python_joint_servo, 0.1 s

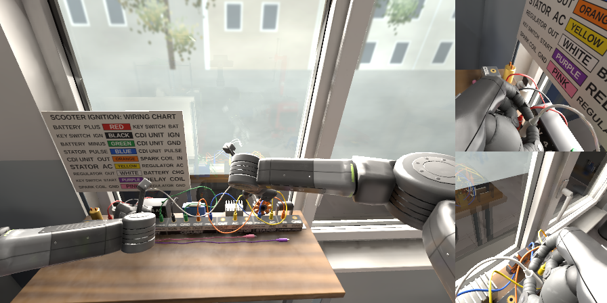R joints 107 21 -104 92 -120 91 -40, 594 -102 154, 35 19 -92, 47 -88 0, 1, tips 17 34 106, 19 57 108, 7 45 65, -10 42 57, -22 42 52. L joints 91 46 -105 110 -159 92 -6, 592 267 113, 81 -11 -57, -15 -99 -2, 1, tips 18 -34 106, 18 -57 108, 6 -45 65, -10 -42 57, -21 -42 52. Torso joints 274. Base. Camera 115 -2 547, 90 -3 -43, -3 -100 0
right.servo_j([1.860, 0.372, -1.808, 1.600, -2.087, 1.595, -0.693])
right.gripper.move(0.001)
right.move_thumb(0.017, 0.034, 0.106)
right.move_index(0.019, 0.057, 0.108)
right.move_middle(0.007, 0.045, 0.065)
right.move_ring(-0.010, 0.042, 0.057)
right.move_little(-0.022, 0.042, 0.052)
left.servo_j([1.594, 0.794, -1.829, 1.918, -2.775, 1.612, -0.109])
left.gripper.move(0.001)
left.move_thumb(0.018, -0.034, 0.106)
left.move_index(0.018, -0.057, 0.108)
left.move_middle(0.006, -0.045, 0.065)
left.move_ring(-0.010, -0.042, 0.057)
left.move_little(-0.021, -0.042, 0.052)
torso.move(0.274)
base.move(0.000, 0.000, 0.000)

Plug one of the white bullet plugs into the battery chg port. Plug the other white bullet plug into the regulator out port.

right.servo_j([1.812, 0.304, -1.821, 1.602, -2.168, 1.612, -0.498])
right.gripper.move(0.000)
right.move_thumb(0.018, 0.037, 0.105)
right.move_index(0.019, 0.054, 0.106)
right.move_ring(-0.010, 0.043, 0.057)
left.servo_j([1.580, 0.719, -1.928, 1.879, -2.862, 1.674, 0.099])
left.gripper.move(0.000)
left.move_thumb(0.018, -0.036, 0.105)
left.move_index(0.019, -0.052, 0.106)
left.move_ring(-0.010, -0.043, 0.057)
left.move_little(-0.021, -0.041, 0.052)
torso.move(0.276)
